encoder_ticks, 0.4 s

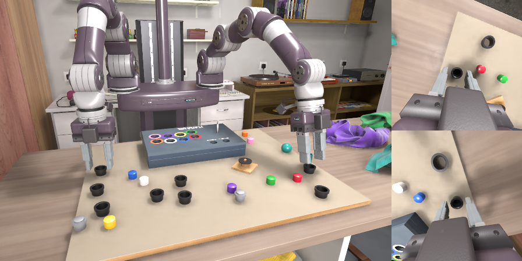R joints 11 33 22 85 0 39 -1, 495 -271 43, 0 0 -100, -18 -98 0, 42. L joints 9 53 8 64 0 40 -1, 641 278 58, 25 4 -97, 15 -99 0, 43. Torso joints 683. Base. Camera 1133 -192 353, -90 26 -34, 28 96 0
2172,2427,2299,3017,2052,2495,2039,42,2148,2650,2137,2782,2051,2498,2042,43,683,0,0,2048

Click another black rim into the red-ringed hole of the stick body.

2173,2433,2304,3016,2052,2484,2038,42,2148,2650,2137,2782,2051,2498,2042,43,683,0,0,2048
